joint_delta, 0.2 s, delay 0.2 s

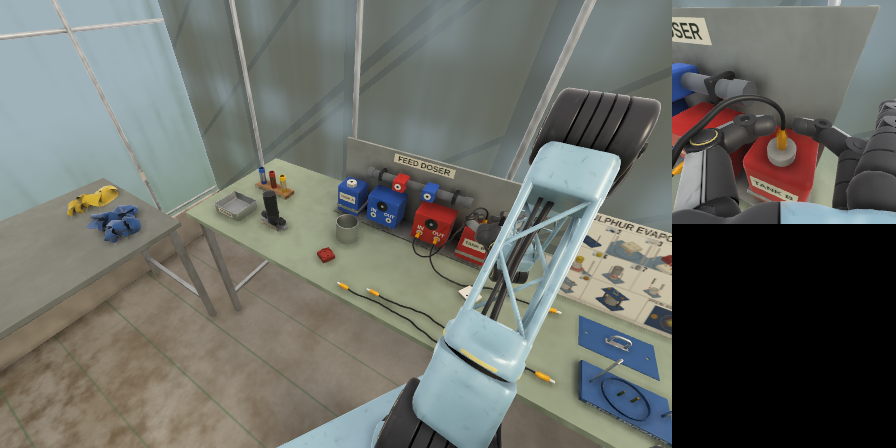R joints 60 42 -2 123 153 69 -81, 530 -628 1059, 80 -59 -13, -60 -80 -1, 18, tips 0 -22 158, 30 121 160, 0 20 160, -30 123 159. Torso joints 544. Base. Head -23 41. Camera 18 170 1704, 70 -30 -65, -39 -92 0

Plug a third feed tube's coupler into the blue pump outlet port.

R511473491544468520504503t500499500i500503497m500502501r500501499 B500500500
